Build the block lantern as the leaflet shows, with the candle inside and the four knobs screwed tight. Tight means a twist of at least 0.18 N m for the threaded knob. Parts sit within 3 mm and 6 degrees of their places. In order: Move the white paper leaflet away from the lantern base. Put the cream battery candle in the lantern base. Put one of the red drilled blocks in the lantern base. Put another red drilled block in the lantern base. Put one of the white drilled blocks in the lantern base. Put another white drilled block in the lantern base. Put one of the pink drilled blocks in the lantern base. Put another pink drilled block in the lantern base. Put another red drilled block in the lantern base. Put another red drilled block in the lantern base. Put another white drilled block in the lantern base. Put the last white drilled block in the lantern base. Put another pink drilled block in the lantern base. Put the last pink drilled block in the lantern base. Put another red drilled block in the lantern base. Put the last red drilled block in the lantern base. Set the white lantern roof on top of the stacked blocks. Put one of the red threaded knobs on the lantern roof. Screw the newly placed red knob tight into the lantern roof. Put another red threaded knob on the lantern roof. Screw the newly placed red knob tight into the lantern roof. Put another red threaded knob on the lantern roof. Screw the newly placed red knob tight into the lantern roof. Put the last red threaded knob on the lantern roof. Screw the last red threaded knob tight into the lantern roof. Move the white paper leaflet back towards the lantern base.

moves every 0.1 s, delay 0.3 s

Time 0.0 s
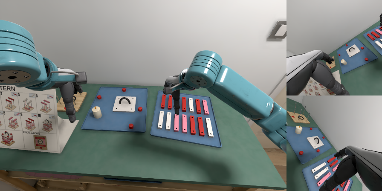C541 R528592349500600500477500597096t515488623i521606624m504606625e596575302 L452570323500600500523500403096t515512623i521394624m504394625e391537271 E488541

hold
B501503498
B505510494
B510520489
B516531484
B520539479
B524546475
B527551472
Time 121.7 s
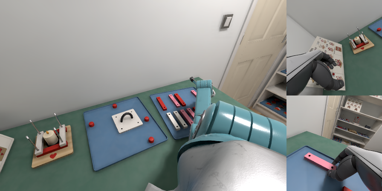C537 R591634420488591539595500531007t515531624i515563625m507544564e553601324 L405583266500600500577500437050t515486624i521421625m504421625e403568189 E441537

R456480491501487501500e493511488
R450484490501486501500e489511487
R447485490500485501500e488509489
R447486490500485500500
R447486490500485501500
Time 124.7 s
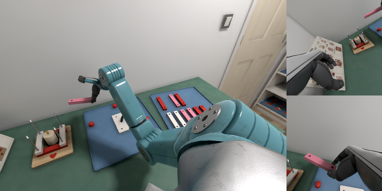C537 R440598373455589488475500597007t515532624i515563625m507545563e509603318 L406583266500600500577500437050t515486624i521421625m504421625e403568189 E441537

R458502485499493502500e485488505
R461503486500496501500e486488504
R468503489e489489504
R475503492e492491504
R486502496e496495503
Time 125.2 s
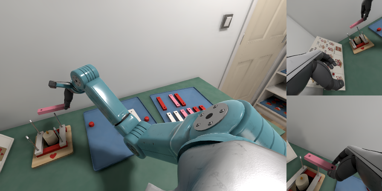C537 R415598362458588478455501589007t515532624i515563625m507545563e499597320 L406583266500600499577500437050t515486624i521421625m504421625e403568189 E441537

hold
R500500500
hold
hold
hold
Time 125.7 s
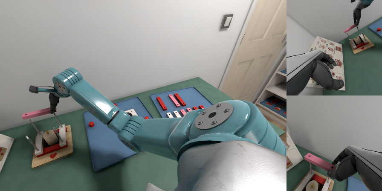C537 R404599358458588478454500589007t515532624i515563625m507545563e495593322 L406583266500600500577500437050t515486624i521421625m504421625e403568189 E441537

hold
R499504500501499498500
R499507500503499496500
R499508500
R499507500501500498500
R500507500
R500506500
hold
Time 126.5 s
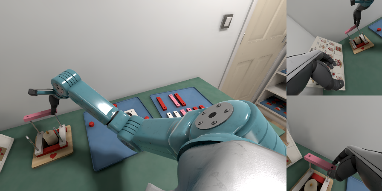C537 R404601358461590480453499588007t515532624i515563625m507545563e495593322 L406583266500600500577500437050t515486624i521421625m504421625e403568189 E441537

hold
R500500500
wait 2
R500505499500501500500t500512497i502488497
R500510499t500510497i502490497
R500514499t500509498
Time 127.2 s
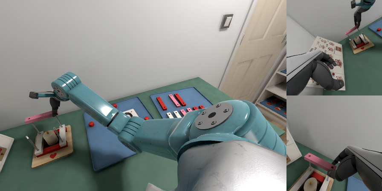C537 R404604358462590480453500588007t516532624i515563625m507545563e495593322 L406583266500600500577500437050t515486624i521421625m504421625e403568189 E441537

R500515500t500508498i501491498
R500516499t500507498i501492498
R500521499i500493498
R500521500i501493498
R500516500
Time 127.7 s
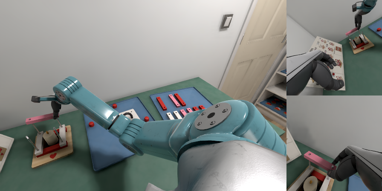C537 R404607358461590481454499589008t515531624i516563625m507545563e496595321 L406583266500600500577500437050t515486624i521421625m504421625e403568189 E441537

R501515499m500500501
R501516500t500500501
R500516500i500499500
R500515500m500500501
R500513500t500501500i500498500
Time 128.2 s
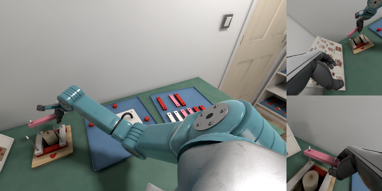C537 R404618358462590480454500589000t515538622i516558624m507545563e498598319 L406583266500600500577500437050t515486624i521421625m504421625e403568189 E441537

R500509500
R500505500t500498500i500501500m500500502
Rt500492501i499507501m500499507
Rt500488501i499510501m500499505
Rt500489501i499509501m500498505
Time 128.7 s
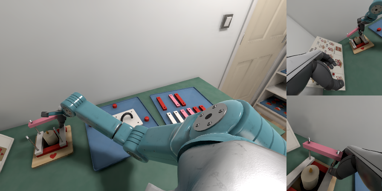C537 R404625358462590480454500589000t515538623i516557624m507544564e499599317 L406583266500600500577500437050t515486624i521421625m504421625e403568189 E441537

Rm500499504
hold
hold
Rm499501502
hold
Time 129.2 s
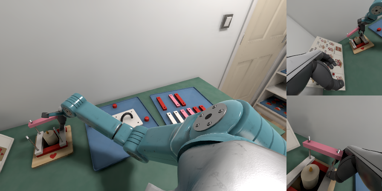C537 R404625358462590480454500589014t515526624i515568625m507542571e499599317 L406583266500600500577500437050t515486624i521421625m504421625e403568189 E441537

hold
Rm500501501
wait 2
R500494500
R500487500
R500484501
R500484501500500499500
R500484500
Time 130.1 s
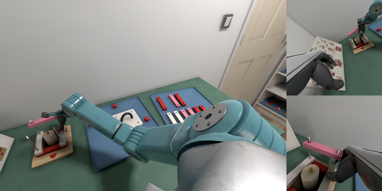C537 R404624358462590480454500589016t515525624i515569625m506543574e499599317 L406583266500600500577500437050t515486624i521421625m504421625e403568189 E441537

R500483500501500499500
R501484500501500499500
R501484501
R500485501500500499500
R500486500
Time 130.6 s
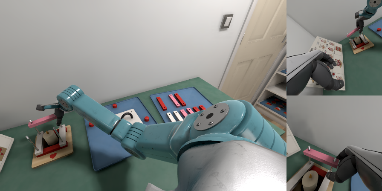C537 R404616358462591481454500589016t515525624i515569625m506543574e498597319 L406583266500600500577500437050t515486624i521421625m504421625e403568189 E441537

R500492499
R500497500
hold
Rt500502500i500498500
Rt500505500i500495500
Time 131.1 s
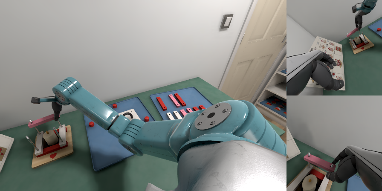C537 R405609358464591481454500589016t515525624i515569625m506543574e496595320 L406583266500600500577500437050t515486624i521421625m504421625e403568189 E441537

hold
Rt500504500i500495500
Rt500504500i500495500
Ri500500499
Rt500502499i500496499
Rt500506498i501492498m500500497
